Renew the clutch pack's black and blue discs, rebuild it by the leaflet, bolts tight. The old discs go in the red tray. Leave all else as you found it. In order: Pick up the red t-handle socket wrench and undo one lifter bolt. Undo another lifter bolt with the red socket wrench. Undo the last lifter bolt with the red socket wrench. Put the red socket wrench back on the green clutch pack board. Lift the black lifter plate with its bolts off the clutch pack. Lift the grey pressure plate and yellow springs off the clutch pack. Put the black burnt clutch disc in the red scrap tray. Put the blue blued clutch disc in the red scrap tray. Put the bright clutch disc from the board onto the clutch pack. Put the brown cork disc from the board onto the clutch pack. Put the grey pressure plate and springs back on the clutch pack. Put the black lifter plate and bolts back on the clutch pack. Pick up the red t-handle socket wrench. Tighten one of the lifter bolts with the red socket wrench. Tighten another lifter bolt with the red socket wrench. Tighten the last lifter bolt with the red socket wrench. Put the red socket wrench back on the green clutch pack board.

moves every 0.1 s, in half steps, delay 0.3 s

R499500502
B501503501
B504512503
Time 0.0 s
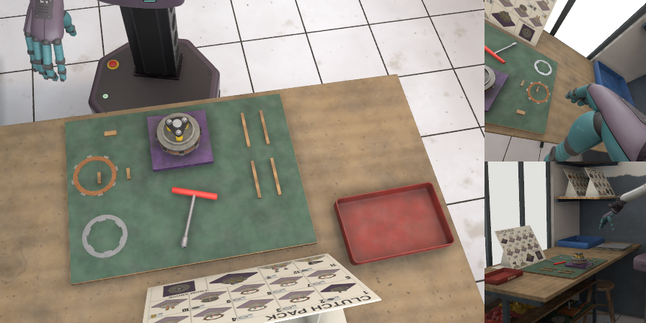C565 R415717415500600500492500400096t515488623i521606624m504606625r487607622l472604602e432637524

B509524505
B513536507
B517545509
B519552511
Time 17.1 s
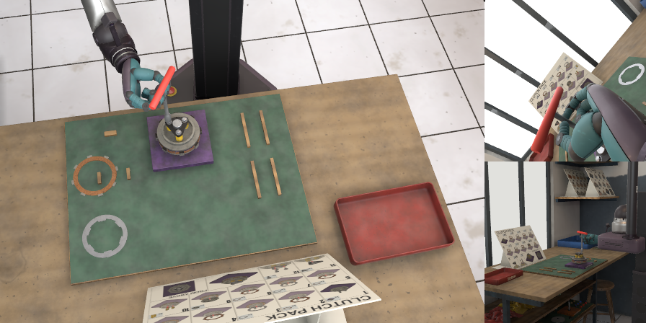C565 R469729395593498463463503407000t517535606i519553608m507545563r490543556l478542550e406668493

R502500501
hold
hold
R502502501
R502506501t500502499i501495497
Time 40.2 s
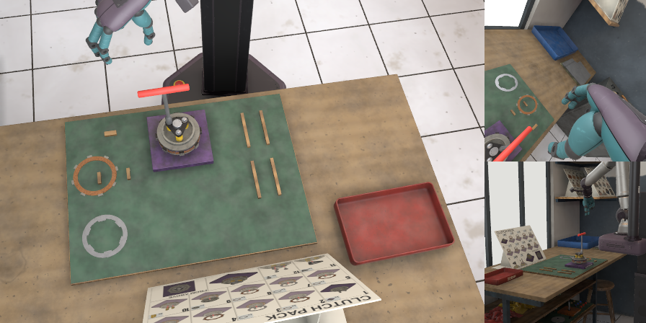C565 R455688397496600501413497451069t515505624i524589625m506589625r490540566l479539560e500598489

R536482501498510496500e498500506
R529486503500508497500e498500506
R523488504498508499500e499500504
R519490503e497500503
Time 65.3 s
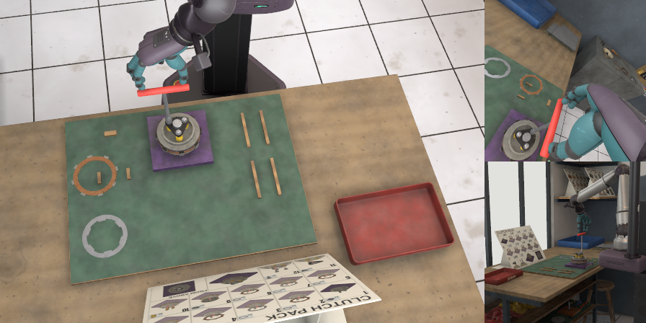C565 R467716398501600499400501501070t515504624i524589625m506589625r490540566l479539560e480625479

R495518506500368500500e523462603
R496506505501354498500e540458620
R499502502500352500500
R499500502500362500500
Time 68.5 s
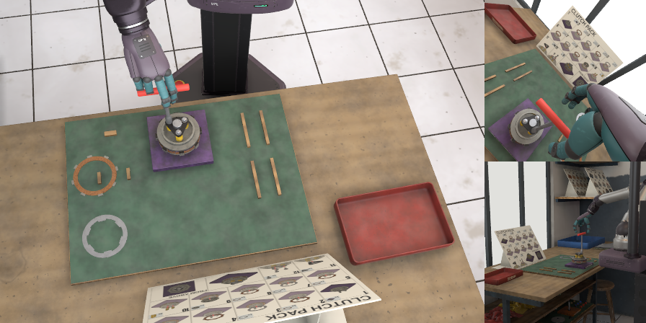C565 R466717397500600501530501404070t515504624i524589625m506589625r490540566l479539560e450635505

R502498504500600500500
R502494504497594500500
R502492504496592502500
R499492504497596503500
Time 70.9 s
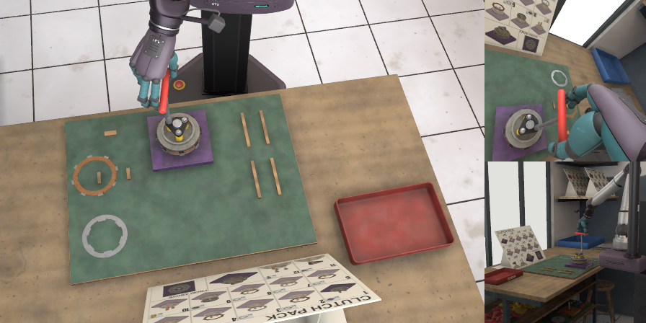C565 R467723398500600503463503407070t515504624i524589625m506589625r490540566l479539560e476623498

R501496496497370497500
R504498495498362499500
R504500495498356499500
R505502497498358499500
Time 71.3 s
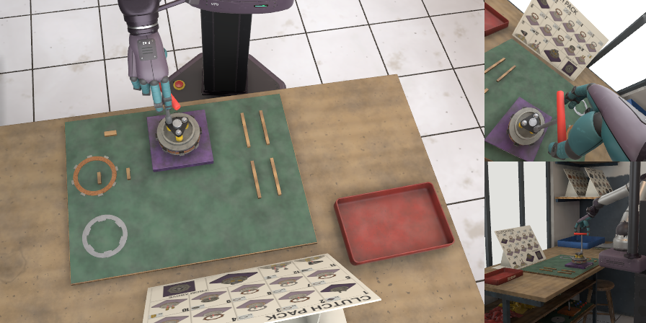C565 R466722397500600501527501404070t515504624i524589625m506589625r490540566l479539560e444640504

R504502498498396499500
R504500501501440498500
hold
hold
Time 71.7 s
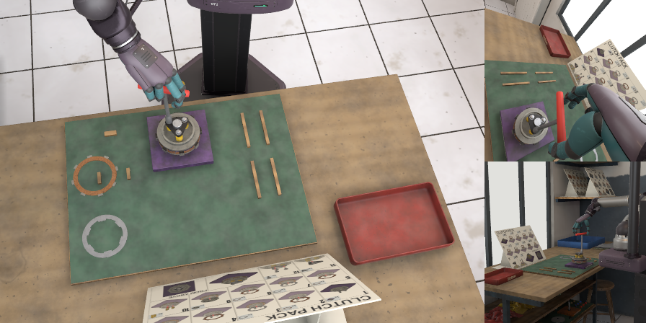C565 R466722396500600500587500450070t515504624i524589625m506589625r490540566l479539560e423667493

hold
hold
R500490503499548502500
R499482504499596502500
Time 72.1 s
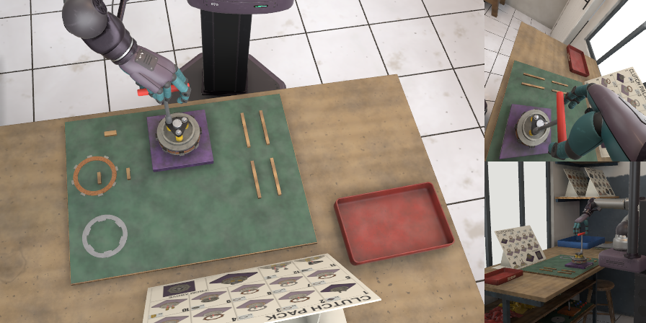C565 R467722396501600500597500474070t515504624i524589625m506589625r490540566l479539560e421672486

R496476507499630502500
R498476509498640499500e606344604
R499478504498634499500e642336577
R499482504498624499500e666342548
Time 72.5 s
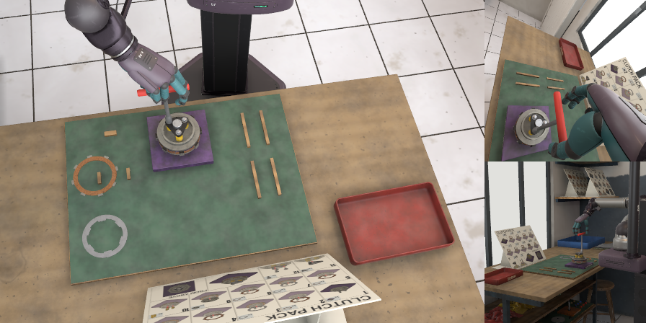C565 R467721396500600500589501455070t515504624i524589625m506589625r490540566l479539560e423667491

R500484506497616500500e696350518
R500488506497610500500e715370493
R502494507500608500500e723396471
R503498505500606500500e712426456
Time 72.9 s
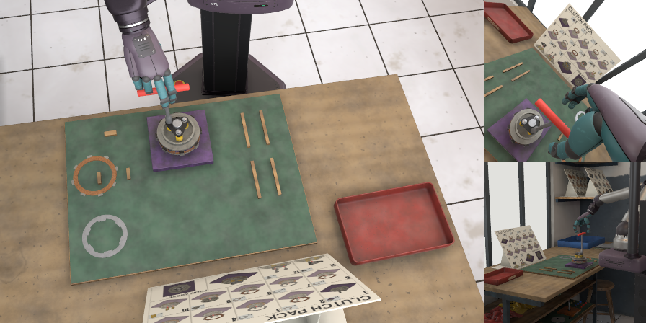C565 R466718397500600501534501406070t515504624i524589625m506589625r490540566l479539560e442642505

R502498504500600500500
R502496504499596502500
R500492503499592502500
R500492503497600503500
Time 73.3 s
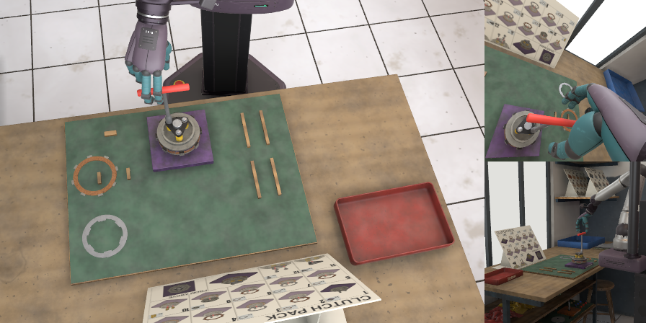C565 R466717398501600501474502403070t515504624i524589625m506589625r490540566l479539560e476623502

R499494502497608503500e451514440
R500498503497622503500
R502500501500634503500
R504504501502644501500
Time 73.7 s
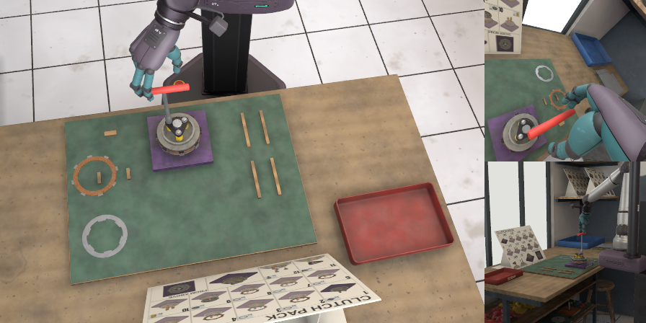C565 R467716398501600501423502436070t515504624i524589625m506589625r490540566l479539560e487621494

R506514500503648500500
R504526501504608501500
R502536504504520501500e482520459
R498536506502434501500e493490533
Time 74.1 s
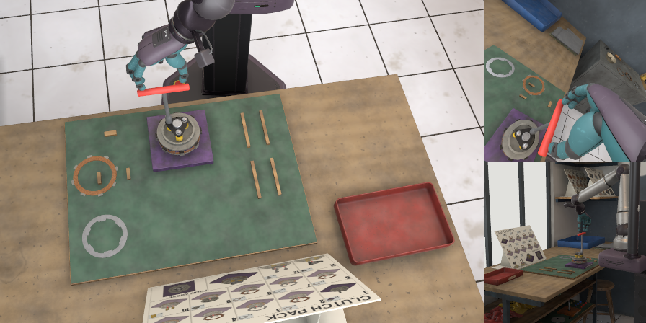C565 R467716398501600499400501495070t515504624i524589625m506589625r490540566l479539560e479624481

R496522507500378500500e509466591
R496510505500356500500e529458618
R497504503500348500500e546460622
R497502500499352502500
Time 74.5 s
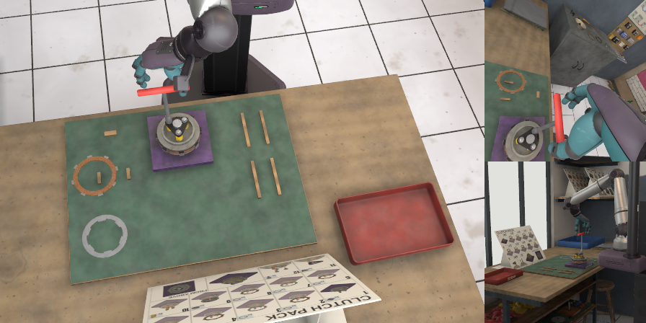C565 R467721398501600500401501515070t515504624i524589625m506589625r490540566l479539560e475627475

R497500500499364502500
R498500499499374502500e485500568
R497498497497382500500e406526562
R495496496496386499500e341556562
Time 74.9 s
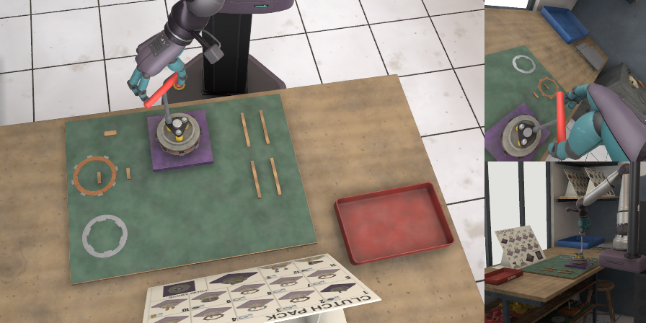C565 R467722398502600501416502446070t515504624i524589625m506589625r490540566l479539560e480622489

R494492495493388499500e308584558
R494490495494386498500e305608545
R497492495496386499500e323620524
R500496494497380497500e334642496
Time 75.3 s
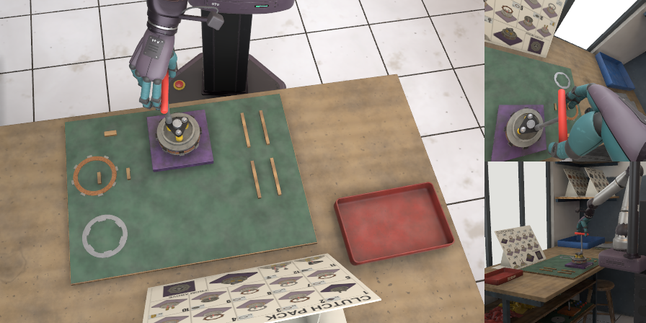C565 R467723398500600503477503403070t515504624i524589625m506589625r490540566l479539560e463628502

R504498495498370499500
R503500497498360499500
R505500497498354499500
R504500498498368499500
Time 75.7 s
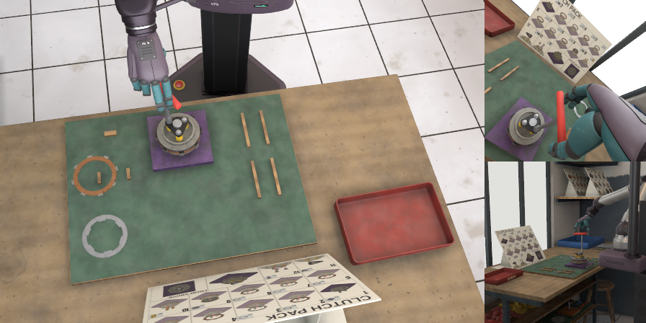C565 R466722397500600501532501405070t515504624i524589625m506589625r490540566l479539560e441643504

R506500500498410499500
R504500501500452500500
hold
hold
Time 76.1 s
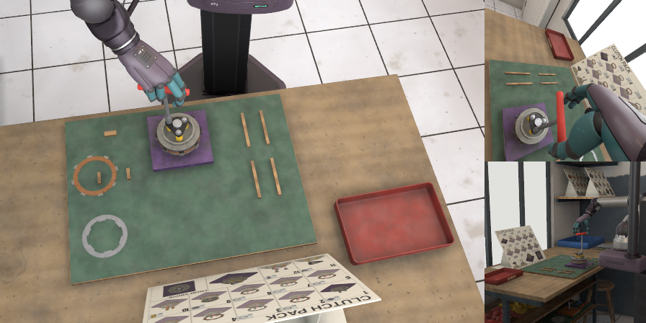C565 R466722396500600500589500455070t515504624i524589625m506589625r490540566l479539560e422668492

hold
R500490503500548500500e508468546
R497482503500596500500e529424590
R496476507500632500500e563376615
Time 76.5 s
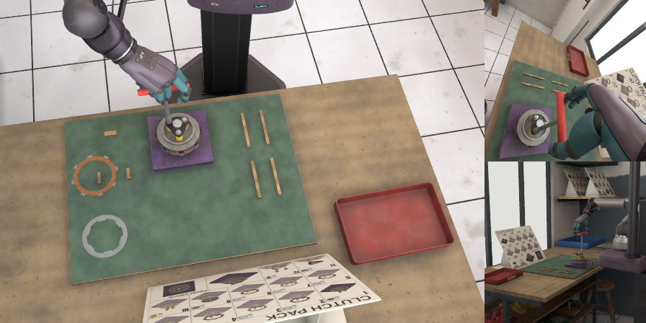C565 R467722396500600500597500475070t515504624i524589625m506589625r490540566l479539560e421672486

R498476509500640500500
R499478507498634499500
R500480506497624500500e670336549
R500484506497616500500
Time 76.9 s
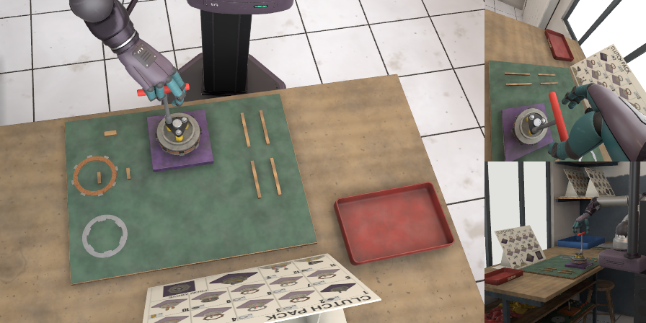C565 R466720396500600501579501439070t515504624i524589625m506589625r490540566l479539560e425662496

R500488506497610500500
R500496506500608500500e735392465
R502498504500606500500
R502498504499600502500
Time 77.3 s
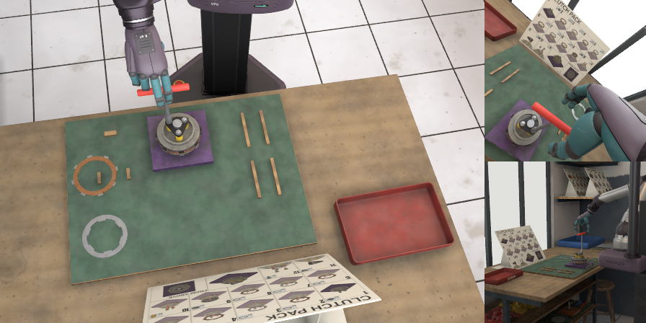C565 R466717397500600501519501402070t515504624i524589625m506589625r490540566l479539560e450636506

R502494504499594502500
R500492506499592502500
R499492504499600502500e478504461
R499496502497610503500e446512439
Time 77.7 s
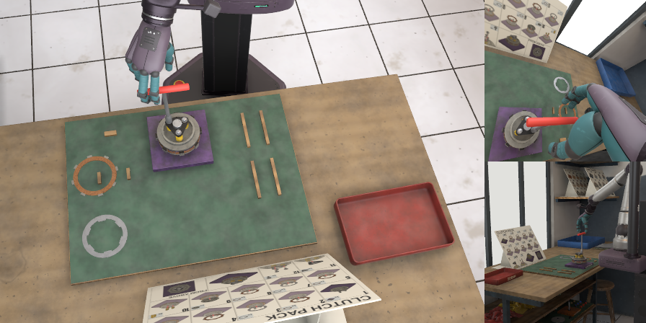C565 R466717398501600502460502408070t515504624i524589625m506589625r490540566l479539560e485621499

R500496500497622503500
R501498498500634503500
R504504501502644501500e430546366
R504516501503648503500
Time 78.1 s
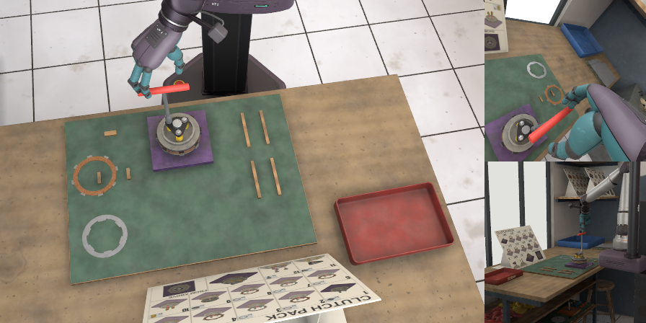C565 R467716398502600500414502450070t515504624i524589625m506589625r490540566l479539560e485621490

R506528502503608503500
R502536504503520503500
R499534504503434500500e499488536
R495522506503378500500e517466592
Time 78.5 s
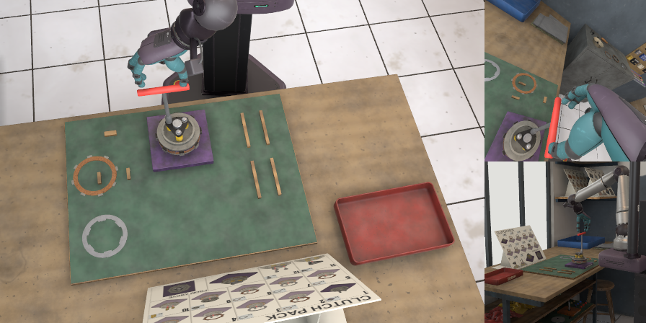C565 R467716398501600498401502516070t515504624i524589625m506589625r490540566l479539560e477626475

R496510505500356500500e532460618
R496504502500348500500e548460624
R497500503499352502500
R499500502499364502500e535482586
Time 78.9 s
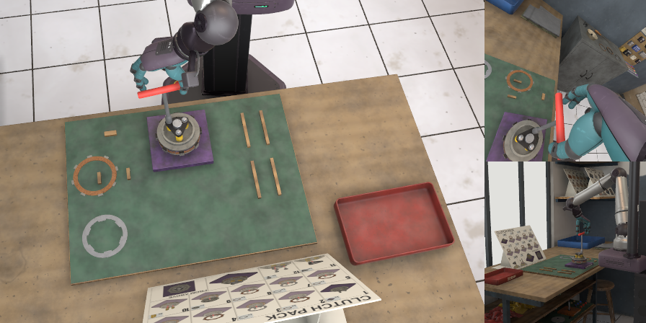C565 R467722398501600500400501496070t515504624i524589625m506589625r490540566l479539560e477625480

R497500500499378502500
R497500497497386500500e417520558
R494496495496388499500e349548559
R494492495496388499500e308578558
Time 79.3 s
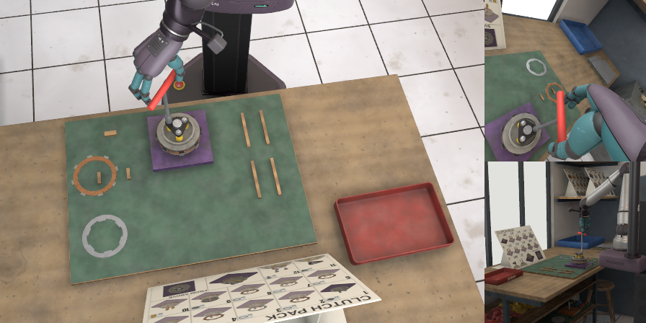C565 R467722398501600501427502431070t515504624i524589625m506589625r490540566l479539560e483621493

R494490495494386498500e303604549
R497492495496386499500e319618526
R500494494497380497500e330638501
R502496494497372497500
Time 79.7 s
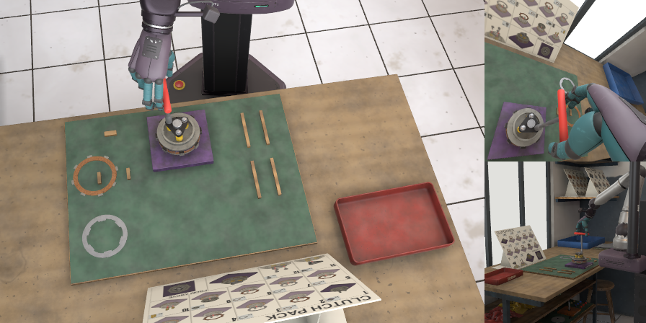C565 R467723398500600502483502402070t515504624i524589625m506589625r490540566l479539560e465627501

R504498495497362497500
R505500497498354499500
R504502498498364499500
R506502500500404500500
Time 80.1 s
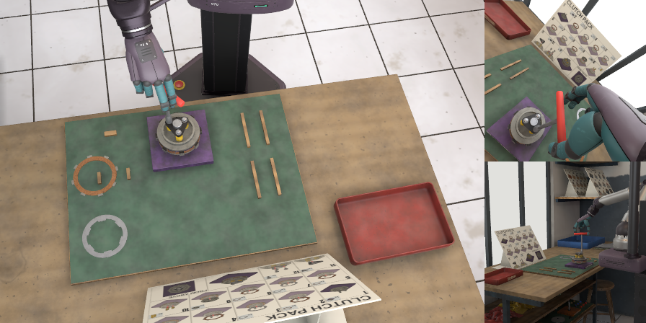C565 R466722397500600501547501412070t515504624i524589625m506589625r490540566l479539560e436648503

hold
hold
R502498504
hold
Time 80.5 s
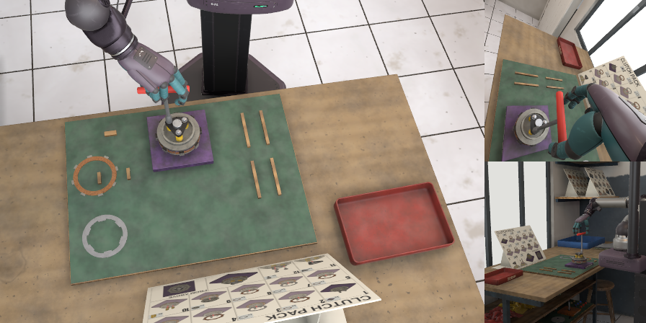C565 R467722396500600500594500467070t515504624i524589625m506589625r490540566l479539560e422670488

Rt500502500i500497500m500498500
R502498501500516500500t500512500i500488500m500488500
R502498504500538500500i500488500
R502498504500558500500t500511500i500488500m500488500
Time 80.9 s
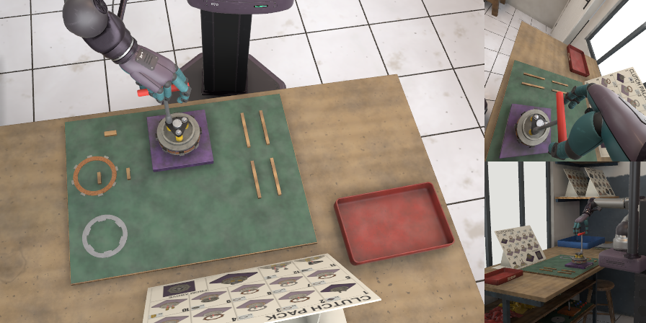C565 R467722396500600500597500474070t515504624i524589625m506589625r490540566l479539560e422671486

R503498505500570500500t500510500i500488500m500488500e520448564
R503500503498574499500t500509500i500488500m500488500
R503500503498576499500t500510500i500494500m500495500
R502500504498576499500t500503500i500496500m500496500
